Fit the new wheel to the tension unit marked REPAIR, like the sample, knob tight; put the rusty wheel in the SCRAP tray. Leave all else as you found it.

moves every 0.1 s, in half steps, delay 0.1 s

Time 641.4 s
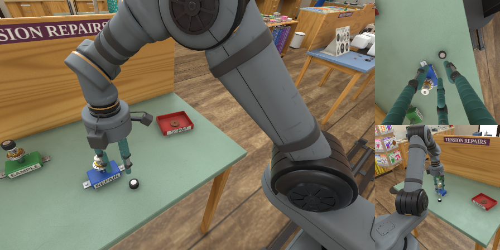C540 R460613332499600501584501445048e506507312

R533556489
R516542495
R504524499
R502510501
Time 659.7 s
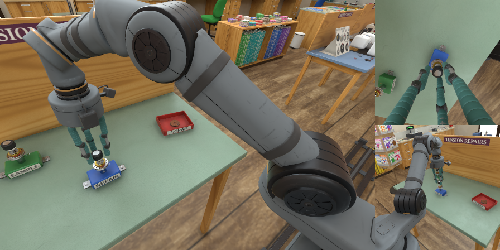C540 R442605338500600500596500528039e494520315

hold
hold
R500500500500512500480
R500500500500530500500
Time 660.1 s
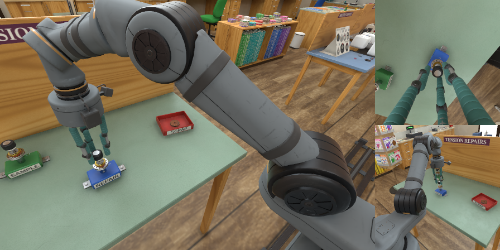C540 R442605338500600500596500526039e494520315

R498500499500562500500
R498500499500594500500
R499500502500610500500
R499500502500612500500
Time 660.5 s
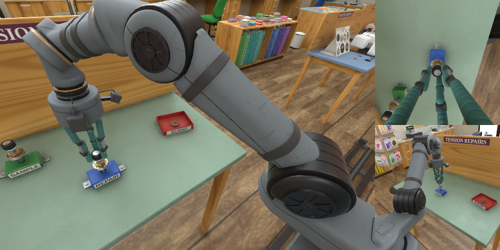C540 R441606338500600499594500465029e494519314

R499500502500610500500
R499500502500610500500
R499500502500612500500
R499500502500610500500
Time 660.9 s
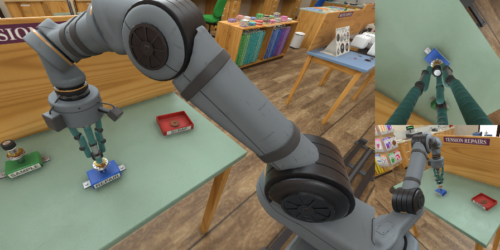C540 R441606338499600500538500407029e494518313

R501500503500612500500
R501500503500612500500
R499500502500612500500
R499500502498612499500
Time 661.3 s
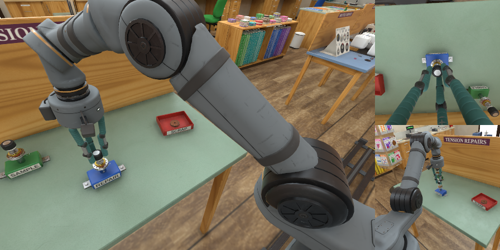C540 R441606338499600500456500410029e493517312

R499500502498610499500
R499500502500610500500
R499500502500612500500
R499500502500610500500
